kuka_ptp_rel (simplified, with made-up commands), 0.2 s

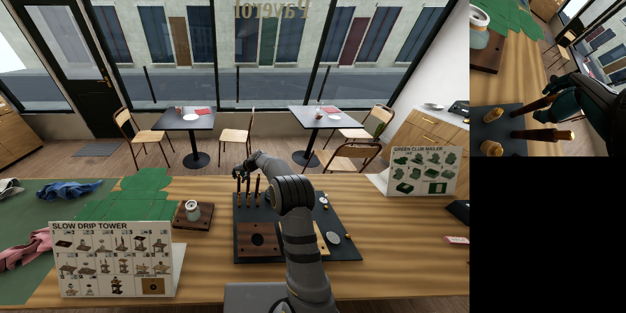R joints -7 43 -3 76 42 39 -70, 613 128 968, 0 0 -100, 69 72 0, 36, tips 13 15 105, 20 63 105, 5 63 106. Torso joints 590. Base. Head -1 38. Camera 27 158 1575, 79 -1 -61, -1 -100 0

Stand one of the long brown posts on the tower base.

GRIP(25.5)
SET_thumb({thumb_x 0.0, thumb_y 6.3, thumb_z -1.0})
SET_index({index_x 0.0, index_y -4.3, index_z -1.0})
SET_middle({middle_x 0.0, middle_y -4.4, middle_z -1.0})
